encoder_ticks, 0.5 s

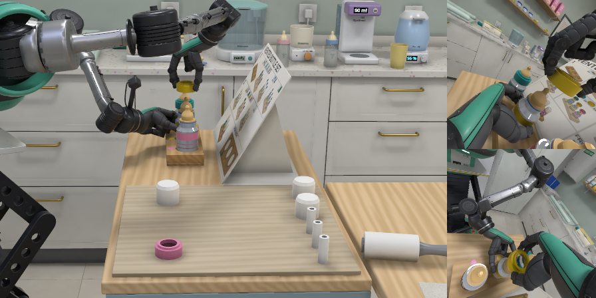R joints 104 38 -100 72 136 -81 -79, 514 -128 184, 0 1 -100, -32 95 1, 44, tips 15 18 124, 24 77 125, 6 78 125, -10 42 56, -22 42 51. L joints 88 -4 -122 91 -164 95 21, 515 -113 65, 80 -48 -36, -52 -86 -1, 49, tips 15 -13 124, 23 -77 126, 6 -77 125, -10 -43 56, -22 -41 51. Torso joints 313. Base. Camera -542 -1703 642, 57 76 -32, 80 -59 2
3237,2484,907,2871,3592,1131,1155,44,15,18,124,24,77,125,6,78,125,-10,42,56,-22,42,51,3053,1999,663,3085,184,3130,2287,49,15,-13,124,23,-77,126,6,-77,125,-10,-43,56,-22,-41,51,313,0,0,2048

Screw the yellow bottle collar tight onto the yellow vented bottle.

3186,2461,911,2854,3570,1158,1120,29,17,43,118,23,65,123,6,66,123,-11,42,56,-21,41,51,3054,2000,663,3086,184,3130,2287,35,17,-40,119,22,-63,123,6,-63,121,-10,-43,56,-21,-41,52,313,0,0,2048
